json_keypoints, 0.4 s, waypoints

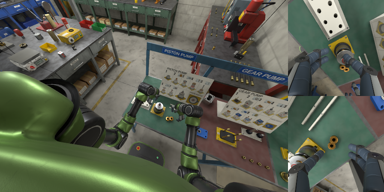R 461 -96 956, 0 0 -100, -64 -77 0, 62, tips 0 -40 145, 12 39 147, -12 39 146. L 499 114 980, 1 -3 -100, 82 -57 3, 36, tips 0 27 146, 12 -26 147, -12 -26 147. Base. Camera 97 27 1700, 49 21 -85, 39 -92 0
{"right": {"points": [461.2, -95.8, 1075.8, 487.5, -64.5, 955.8, 435.1, -127.4, 955.8], "thumb": [0.0, -39.9, 145.5], "index": [11.5, 39.0, 146.7], "middle": [-11.5, 39.0, 146.4]}, "left": {"points": [497.4, 118.4, 1100.3, 521.6, 98.3, 981.1, 475.4, 130.3, 979.6], "thumb": [0.0, 27.2, 145.6], "index": [11.5, -26.2, 146.7], "middle": [-11.5, -25.9, 146.7]}, "base": [0.0, 0.0, 0.000]}

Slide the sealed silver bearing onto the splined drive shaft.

{"right": {"points": [460.9, -95.2, 1075.9, 487.4, -63.8, 955.9, 434.8, -127.0, 955.9], "thumb": [0.0, -39.9, 145.4], "index": [11.5, 38.9, 146.7], "middle": [-11.5, 39.7, 146.4]}, "left": {"points": [475.6, 234.7, 1087.9, 500.4, 219.3, 968.1, 450.8, 246.9, 967.7], "thumb": [0.0, 27.6, 145.9], "index": [11.5, -26.9, 146.6], "middle": [-11.5, -26.0, 146.7]}}
